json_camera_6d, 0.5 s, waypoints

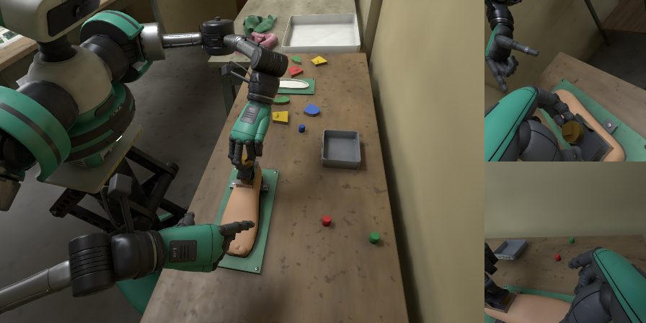R -43 110 526, 25 -9 96, 96 9 -25, 72, tips 15 -12 123, 15 106 124, 6 43 75, -10 40 67, -21 39 59. L 11 -10 685, 11 72 69, 52 -63 58, 37, tips 16 -21 124, 24 -72 126, 6 -73 125, -10 -40 66, -21 -39 59. Base. Camera 595, -11 -71 -70
{"right": {"position": [-0.043, 0.110, 0.526], "rotation": [0.067, -0.992, -0.107, 0.965, 0.092, -0.246], "gripper": 0.072, "thumb": [0.015, -0.012, 0.123], "index": [0.015, 0.106, 0.124], "middle": [0.006, 0.043, 0.075], "ring": [-0.010, 0.040, 0.067], "little": [-0.021, 0.039, 0.059]}, "left": {"position": [0.011, -0.010, 0.685], "rotation": [-0.845, -0.297, 0.444, 0.523, -0.628, 0.576], "gripper": 0.037, "thumb": [0.016, -0.021, 0.124], "index": [0.024, -0.072, 0.126], "middle": [0.006, -0.073, 0.125], "ring": [-0.010, -0.040, 0.066], "little": [-0.021, -0.039, 0.059]}, "base": [0.000, 0.000, 0.000]}

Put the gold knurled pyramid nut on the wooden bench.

{"right": {"position": [-0.043, 0.110, 0.526], "rotation": [0.066, -0.992, -0.107, 0.965, 0.091, -0.246], "gripper": 0.072, "thumb": [0.015, -0.012, 0.123], "index": [0.016, 0.106, 0.124], "middle": [0.006, 0.043, 0.075], "ring": [-0.010, 0.040, 0.066], "little": [-0.021, 0.039, 0.059]}, "left": {"position": [0.010, -0.007, 0.687], "rotation": [-0.203, -0.659, 0.725, 0.975, -0.204, 0.088], "gripper": 0.028, "thumb": [0.015, -0.028, 0.124], "index": [0.024, -0.070, 0.126], "middle": [0.006, -0.071, 0.125], "ring": [-0.010, -0.040, 0.066], "little": [-0.021, -0.039, 0.060]}, "base": [0.000, 0.000, 0.000]}
